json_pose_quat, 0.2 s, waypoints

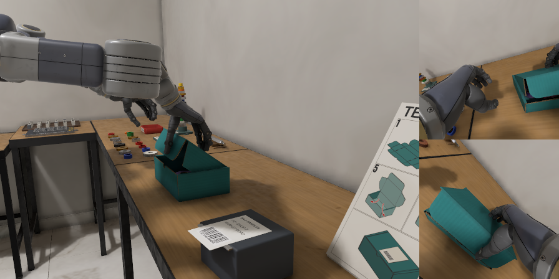R 534 7 880, -6 0 -100, 96 27 -5, 96, tips 15 -12 123, 21 99 125, 4 99 125, -13 98 122, -28 99 105. L 465 236 938, 34 -28 -90, -93 -26 -27, 45, tips 15 -17 125, 21 -77 125, 4 -77 126, -13 -77 122, -28 -79 110. Base. Camera 271 -930 1095, 33 92 -20, 94 -34 -3
{"right": {"position": [0.534, 0.007, 0.880], "rotation": [0.023, -0.602, -0.798, 0.017], "gripper": 0.096, "thumb": [0.015, -0.012, 0.123], "index": [0.021, 0.099, 0.125], "middle": [0.004, 0.099, 0.125], "ring": [-0.013, 0.098, 0.122], "little": [-0.028, 0.099, 0.105]}, "left": {"position": [0.465, 0.236, 0.938], "rotation": [0.006, 0.761, -0.608, 0.227], "gripper": 0.045, "thumb": [0.015, -0.017, 0.125], "index": [0.021, -0.077, 0.125], "middle": [0.004, -0.077, 0.126], "ring": [-0.013, -0.077, 0.122], "little": [-0.028, -0.079, 0.110]}, "base": [0.000, 0.000, 0.000]}

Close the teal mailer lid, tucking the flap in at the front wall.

{"right": {"position": [0.539, 0.007, 0.874], "rotation": [0.016, -0.603, -0.798, 0.012], "gripper": 0.082, "thumb": [0.015, -0.001, 0.126], "index": [0.021, 0.093, 0.126], "middle": [0.004, 0.094, 0.125], "ring": [-0.013, 0.092, 0.122], "little": [-0.028, 0.093, 0.108]}, "left": {"position": [0.465, 0.236, 0.937], "index": [0.021, -0.077, 0.126], "little": [-0.027, -0.079, 0.110]}}
